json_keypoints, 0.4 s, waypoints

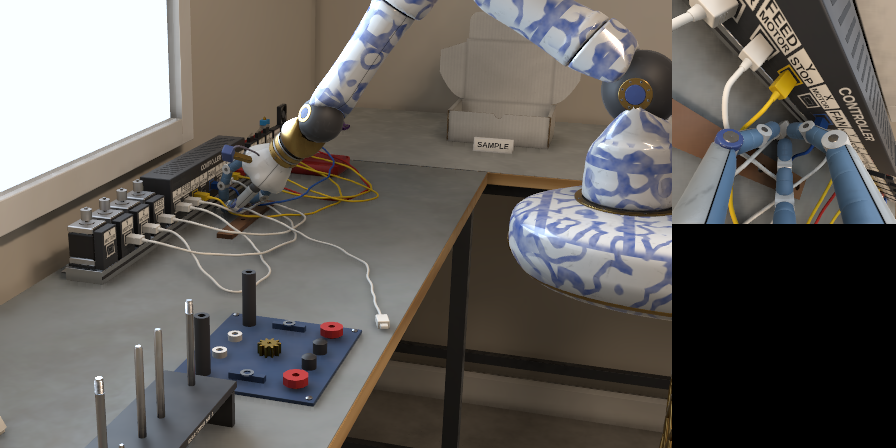R 731 -78 28, 72 -19 -67, 10 -92 37, 11, tips 0 -14 147, 10 6 146, -12 8 146. Base. Camera 111 1491 527, 25 -92 -31, -96 -27 2
{"arm": {"points": [645.2, -55.0, 108.6, 729.5, -63.9, 22.3, 732.6, -92.2, 33.7], "thumb": [0.0, -14.1, 146.6], "index": [10.3, 6.2, 145.8], "middle": [-11.5, 7.8, 146.1]}, "base": [0.0, 0.0, 0.000]}

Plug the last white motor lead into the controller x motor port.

{"arm": {"points": [646.0, -48.0, 118.5, 720.6, -55.7, 23.1, 723.9, -88.8, 34.9], "thumb": [0.0, -16.4, 146.4], "index": [13.4, 8.3, 146.8], "middle": [-13.5, 8.2, 147.1]}}
